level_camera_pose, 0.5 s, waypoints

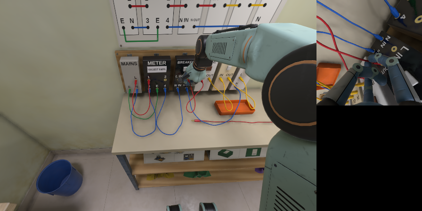R 167 399 546, -3 91 40, -5 -40 91, 14, tips 0 28 101, 8 1 142, -8 1 142. Base. Camera 535, 0 72 70, 100 0 0
R542600387497591540495460591014t500500500i500500500m500500500 B500500500

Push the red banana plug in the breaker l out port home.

R541600393497591540495460591013i485498491m516498491
